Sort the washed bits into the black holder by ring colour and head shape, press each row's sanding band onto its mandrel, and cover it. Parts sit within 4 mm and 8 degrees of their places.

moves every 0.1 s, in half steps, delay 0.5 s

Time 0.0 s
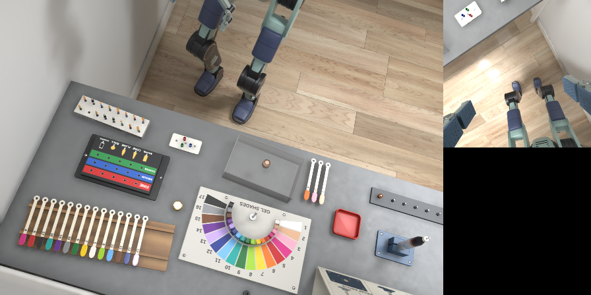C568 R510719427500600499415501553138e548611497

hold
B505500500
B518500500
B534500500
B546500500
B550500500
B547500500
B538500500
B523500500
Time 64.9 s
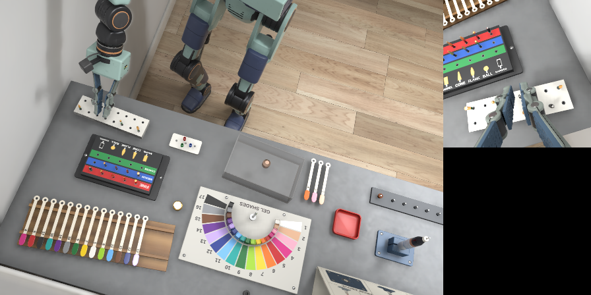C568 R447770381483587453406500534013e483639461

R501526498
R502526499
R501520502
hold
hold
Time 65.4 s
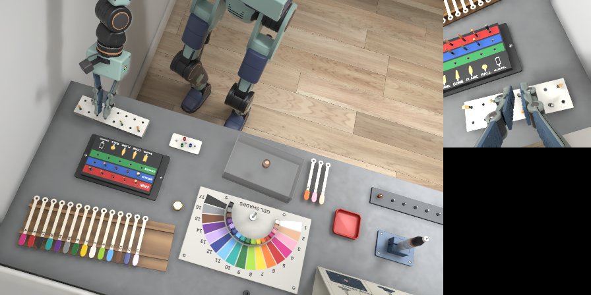C568 R447771382483587453406500534013e482640461

R500500500
R500500500500500500487
hold
hold
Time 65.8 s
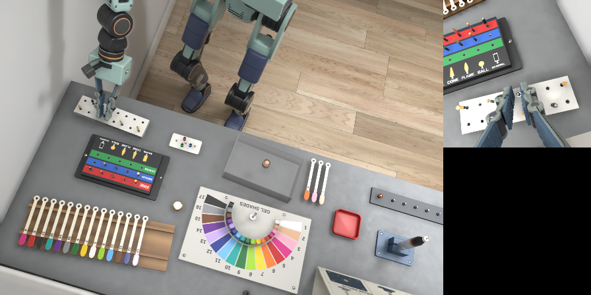C568 R447776382484587453406500534013e480643459

hold
hold
hold
R500490500
R500470500
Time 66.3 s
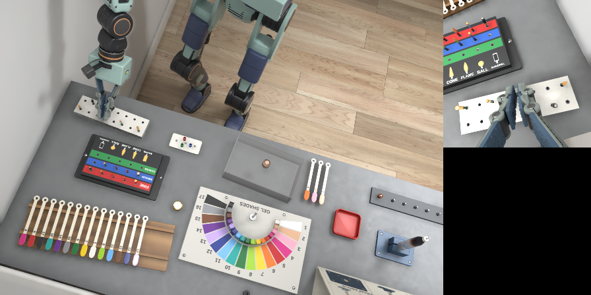C568 R447776382484587453406500534005e480643459

R499452498
R498444494
R497448476
R494458452500498500500
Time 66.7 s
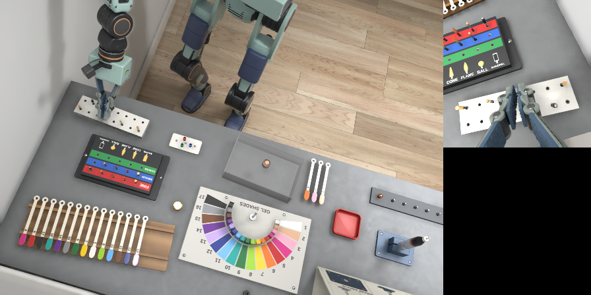C568 R447776382484587453406500534005e480643459

R491472426501496502500
R490486407501494502500
R491500398498494501500
R491508403498492501500
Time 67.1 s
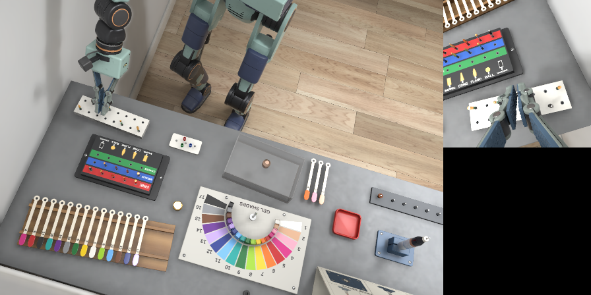C568 R447766381483587453406500534005e484637462

R491516419
R494522443
R496526466
R498524486
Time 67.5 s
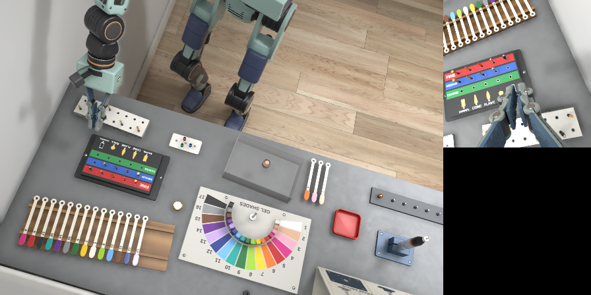C568 R445761364485587453405500530005e488638453

R499518498
R501506502500498500500
hold
hold
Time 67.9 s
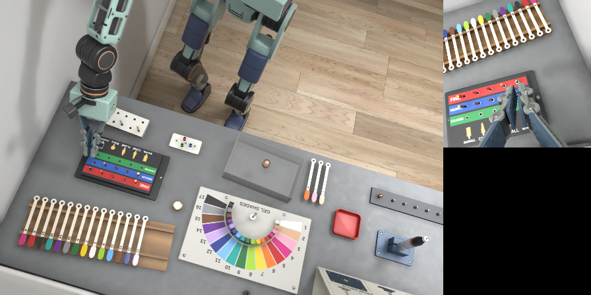C568 R444764348487587452404500527005e487648442

hold
R500512500
R500520500
R500520500
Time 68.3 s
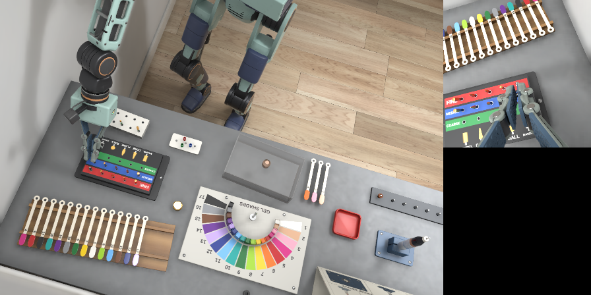C568 R444767347487587452404500527005e486651440

R500514500
R500514500
R500516500
R500516500
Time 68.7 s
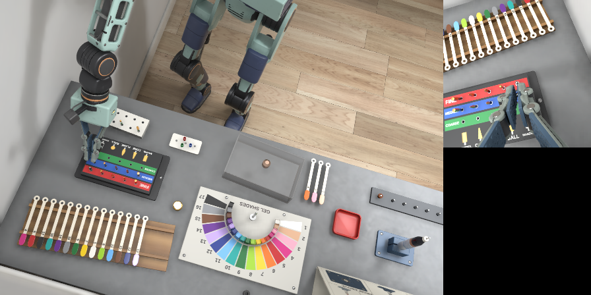C568 R444769347487587452404500527005e486651440

R500514500500500500510
R500510500500500500507
hold
hold
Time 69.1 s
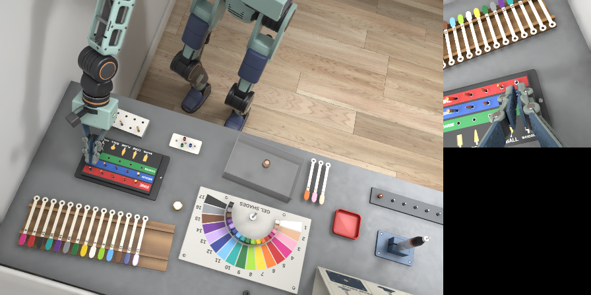C568 R444773347487587452404500527005e485653439

R500496500
R500482500
R502468501
R506464505
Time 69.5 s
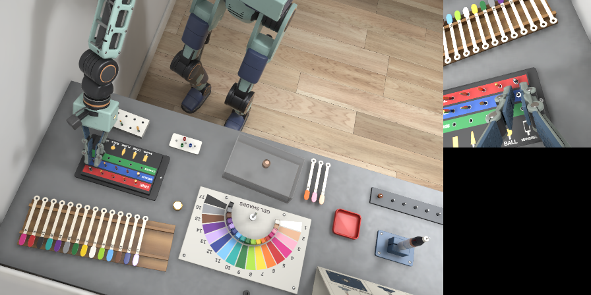C568 R444775347487587452404500527013e484655438

R511468509
R529476527500502500500
R549484546500504500500
R563492559500506500500
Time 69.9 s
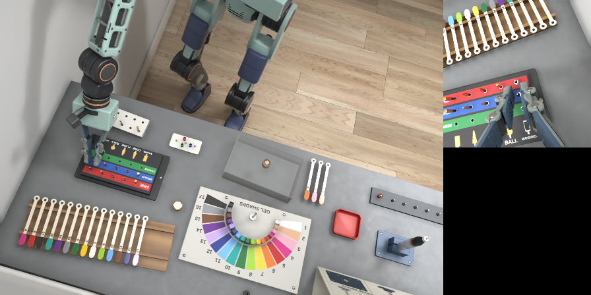C568 R444773347487587452404500527013e485654438

R569500565500506500500
R569508565500506500500
R566510562502506499500
R557512552
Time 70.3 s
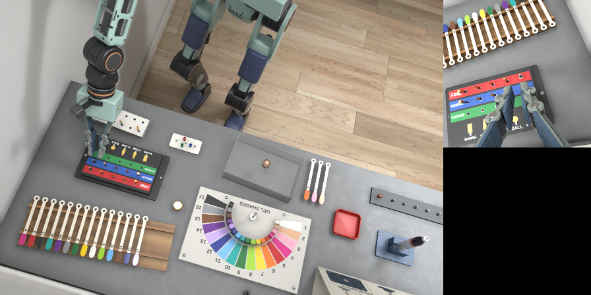C568 R447767350486587452404500527013e488647441

R543516540502502499500
R526518524
R511516509
R503510503
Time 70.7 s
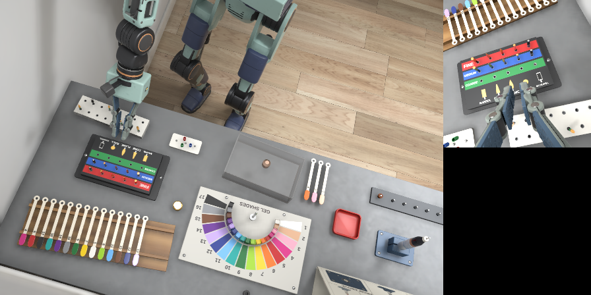C568 R463767365483586452405500532013e495637446

hold
hold
hold
R499512498
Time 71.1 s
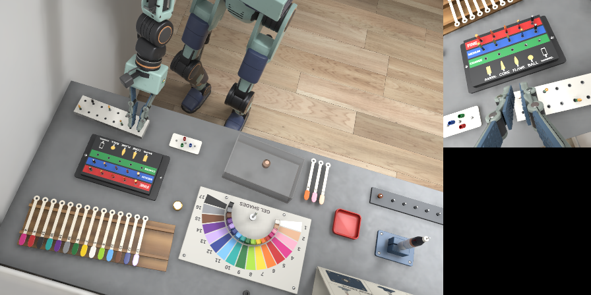C568 R471770373482587453406499534013e499633447

R502524499
R502530499
R502530499
R502524499
R500516500
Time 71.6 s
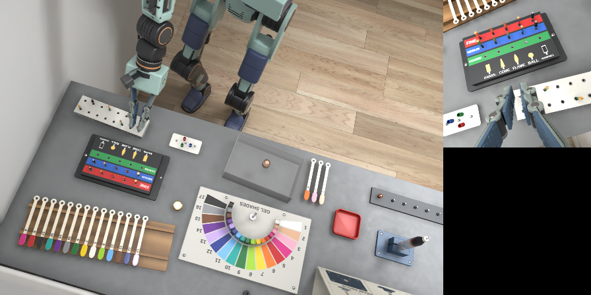C568 R472771373483587453406499534013e498634447

R500506500
R500502500
R500502500499500498487
R500500500
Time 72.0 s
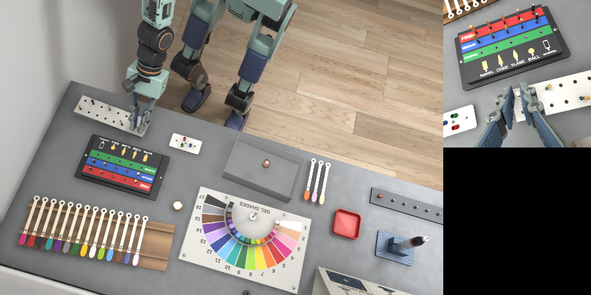C568 R472777373483587453406500534013e496638444

hold
hold
hold
hold
